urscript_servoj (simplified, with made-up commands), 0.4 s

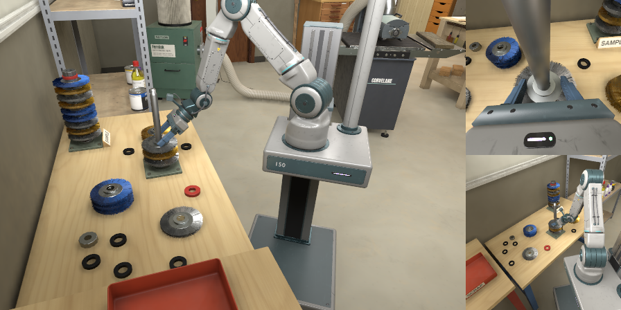R joints 106 41 12 124 131 34 8, 123 -542 131, 45 -62 -64, -81 -58 0, 70. Torso joints 508. Base. Camera 1102 27 730, -82 -23 -52, -28 96 1
servoj([1.8430, 0.7204, 0.2106, 2.1675, 2.2842, 0.5907, 0.1395])
rq_move(93)
set_torso([0.508])
set_base([0.000, 0.000, 0.0000])

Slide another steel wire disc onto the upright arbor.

servoj([1.8597, 0.7024, 0.2062, 2.1958, 2.2685, 0.6031, 0.1412])
